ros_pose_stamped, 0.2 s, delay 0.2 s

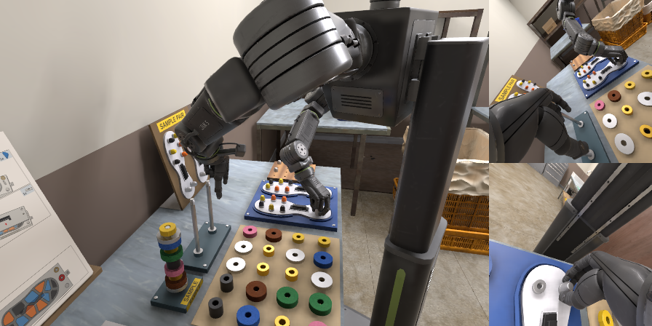R 166 16 42, 1 0 -100, -100 9 -1, 13, tips 12 25 105, 20 49 105, 5 50 105, -8 34 55, -18 33 49. L 264 342 237, 0 0 -100, -54 84 0, 38, tips 13 -5 104, 12 -73 105, 5 -36 63, -9 -33 55, -18 -33 50. Base. Camera -195 779 572, 61 -69 -40, -76 -65 -3
right_pose: {position: {x: 0.1656, y: 0.0159, z: 0.0424}, orientation: {x: -0.675, y: 0.738, z: -0.002, w: 0.002}}
right_gripper: {position: 0.0126}
right_thumb: {thumb_x: 0.0122, thumb_y: 0.0247, thumb_z: 0.1048}
right_index: {index_x: 0.0197, index_y: 0.0494, index_z: 0.1054}
right_middle: {middle_x: 0.0050, middle_y: 0.0504, middle_z: 0.1054}
right_ring: {ring_x: -0.0085, ring_y: 0.0338, ring_z: 0.0547}
right_little: {little_x: -0.0177, little_y: 0.0331, little_z: 0.0494}
left_pose: {position: {x: 0.2636, y: 0.3424, z: 0.2373}, orientation: {x: 0.280, y: -0.960, z: 0.002, w: 0.002}}
left_gripper: {position: 0.0377}
left_thumb: {thumb_x: 0.0126, thumb_y: -0.0046, thumb_z: 0.1043}
left_index: {index_x: 0.0124, index_y: -0.0735, index_z: 0.1052}
left_middle: {middle_x: 0.0055, middle_y: -0.0362, middle_z: 0.0626}
left_ring: {ring_x: -0.0088, ring_y: -0.0334, ring_z: 0.0552}
left_little: {little_x: -0.0183, little_y: -0.0326, little_z: 0.0499}
base: {forward: 0.0000, left: 0.0000, turn_left: 0.000}

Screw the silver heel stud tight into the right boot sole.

right_pose: {position: {x: 0.1648, y: 0.0148, z: 0.0414}, orientation: {x: -0.303, y: 0.953, z: -0.001, w: 0.002}}
right_gripper: {position: 0.0000}
right_thumb: {thumb_x: 0.0149, thumb_y: 0.0404, thumb_z: 0.0997}
right_index: {index_x: 0.0189, index_y: 0.0424, index_z: 0.1026}
right_middle: {middle_x: 0.0045, middle_y: 0.0426, middle_z: 0.1015}
right_ring: {ring_x: -0.0084, ring_y: 0.0338, ring_z: 0.0512}
right_little: {little_x: -0.0169, little_y: 0.0331, little_z: 0.0463}
left_pose: {position: {x: 0.2635, y: 0.3417, z: 0.2376}, orientation: {x: 0.280, y: -0.960, z: 0.001, w: 0.001}}
left_gripper: {position: 0.0375}
left_thumb: {thumb_x: 0.0122, thumb_y: -0.0039, thumb_z: 0.1043}
left_index: {index_x: 0.0122, index_y: -0.0742, index_z: 0.1053}
left_middle: {middle_x: 0.0055, middle_y: -0.0362, middle_z: 0.0627}
left_ring: {ring_x: -0.0088, ring_y: -0.0334, ring_z: 0.0553}
left_little: {little_x: -0.0181, little_y: -0.0326, little_z: 0.0500}
